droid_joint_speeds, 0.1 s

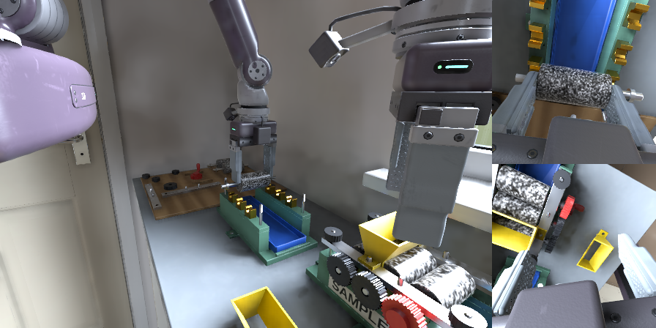R joints 19 25 24 105 1 25 35, 402 -303 211, 0 0 -100, -81 -58 0, 94. L joints -19 40 33 83 -1 24 -70, 445 58 119, 0 1 -100, -100 -1 0, 75. Torso joints 881. Base. Camera 177 -414 304, 45 85 -28, 88 -47 0

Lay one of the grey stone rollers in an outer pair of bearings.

[0.00, 0.00, 0.00, 0.00, 0.00, 0.00, 0.00, 0.00, 0.00, 0.00, 0.00, 0.00, 0.00, 0.00, 0.00, 0.32, 0.000, 0.000, 0.000, 0.00]
